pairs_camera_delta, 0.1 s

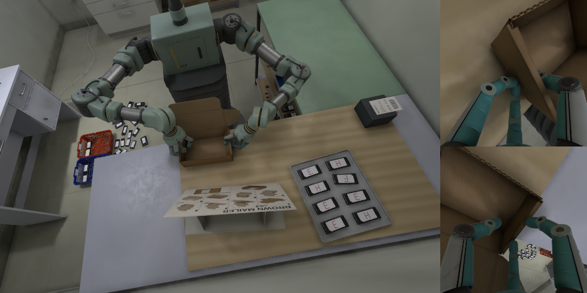R -179 0 958, 13 42 90, -99 13 8, 50, tips 0 -33 146, 29 16 147, -28 16 147. L 67 -12 1003, -39 43 81, -92 -9 -39, 17, tips 0 40 146, 5 2 145, -4 1 146. Base. Camera 1785, -13 -42 -90

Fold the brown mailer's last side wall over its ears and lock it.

R: position x=+0 y=+4 z=+9 rotation rx=-0.1 ry=+0.1 rz=-0.2 grip=+8 index index_x=+1 index_y=+1 index_z=+1 middle middle_x=-8 middle_y=+6 middle_z=+3 | L: position x=+0 y=+1 z=+2 rotation rx=+0.1 ry=-1.2 rz=+0.5 grip=+22 thumb thumb_x=+0 thumb_y=-30 thumb_z=-11 index index_x=-35 index_y=+16 index_z=-34 middle middle_x=+36 middle_y=+17 middle_z=-35 | base forward=+0 left=+0 turn_left=+0.0
